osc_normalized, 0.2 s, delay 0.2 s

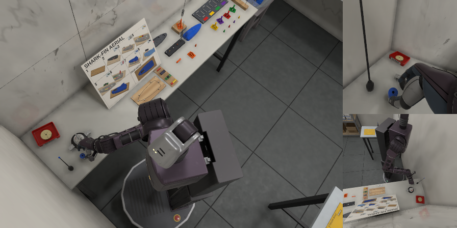R 378 -206 75, 38 25 -89, 54 -84 0, 23, tips 13 14 104, 13 64 105, 5 36 63, -8 34 56, -18 33 50. Base. Camera 206 175 1389, -20 -34 -92, -96 25 12

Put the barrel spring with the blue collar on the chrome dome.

[0.013, 0.008, -0.044, 0.000, 0.000, 0.000, 0.42, 0.000, 0.000, 0.000, 0.000, 0.000, 0.000, 0.000, 0.000, 0.000, 0.000, 0.000, 0.000, 0.000, 0.000, 0.000, 0.000, 0.000, 0.000]
